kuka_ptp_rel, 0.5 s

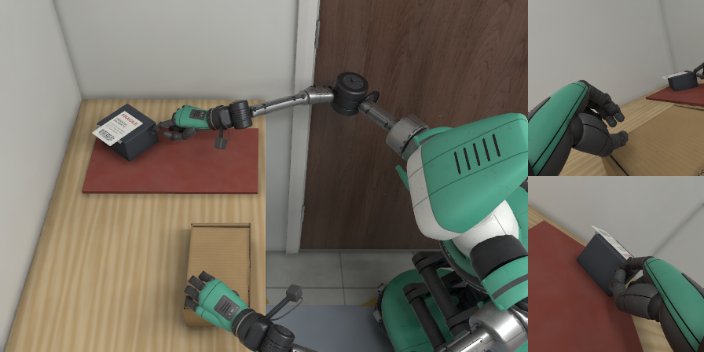R joints 135 67 -98 81 42 -51 58, 796 -503 862, 45 -24 -86, 76 -39 51, 0, tips 32 78 95, 25 107 123, 5 40 64, -10 38 59, -22 37 54. L joints 108 20 -39 57 101 -53 -21, 812 27 948, 17 -73 -67, -61 45 -65, 13, tips 15 -33 125, 21 -61 125, 4 -60 126, -13 -61 122, -28 -63 109. Torso joints 24. Base. Camera 884 690 2024, -19 -64 -75, -96 28 0

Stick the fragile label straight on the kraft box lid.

R: PTP_REL {A1 0.26, A2 1.87, A3 -0.07, A4 -1.54, A5 0.90, A6 1.33, A7 -1.83}
R: SET_index({index_x 0.3, index_y 3.2, index_z -1.6})
L: PTP_REL {A1 -0.06, A2 0.09, A3 0.04, A4 0.13, A5 0.02, A6 0.00, A7 0.03}
